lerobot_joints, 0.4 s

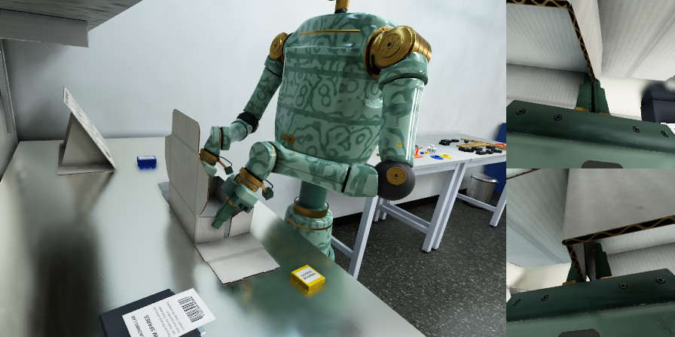R joints 15 19 -46 98 26 -87 74, 431 -122 935, 51 0 -86, -1 100 0, 13. L joints 17 27 -49 106 30 -82 69, 436 134 966, 56 -8 -82, 16 99 1, 2. Torso joints 529. Base. Camera 720 748 1353, -49 -81 -33, -87 49 10
{"right_j1.pos": 14.8, "right_j2.pos": 19.0, "right_j3.pos": -46.1, "right_j4.pos": 98.3, "right_j5.pos": 25.9, "right_j6.pos": -86.7, "right_j7.pos": 73.5, "right_grip.pos": 12, "left_j1.pos": 17.4, "left_j2.pos": 27.5, "left_j3.pos": -49.3, "left_j4.pos": 105.5, "left_j5.pos": 29.7, "left_j6.pos": -82.3, "left_j7.pos": 68.7, "left_grip.pos": 2, "t1.pos": 529.1, "forward.pos": 0.0, "left.pos": 0.0, "turn_left.pos": 0.0}

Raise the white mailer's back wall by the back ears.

{"right_j1.pos": 14.7, "right_j2.pos": 18.1, "right_j3.pos": -47.0, "right_j4.pos": 97.0, "right_j5.pos": 23.7, "right_j6.pos": -85.3, "right_j7.pos": 74.1, "right_grip.pos": 0, "left_j1.pos": 17.1, "left_j2.pos": 27.5, "left_j3.pos": -49.8, "left_j4.pos": 104.7, "left_j5.pos": 29.1, "left_j6.pos": -81.4, "left_j7.pos": 68.5, "left_grip.pos": 0, "t1.pos": 528.2, "forward.pos": -0.1, "left.pos": 0.0, "turn_left.pos": 0.0}
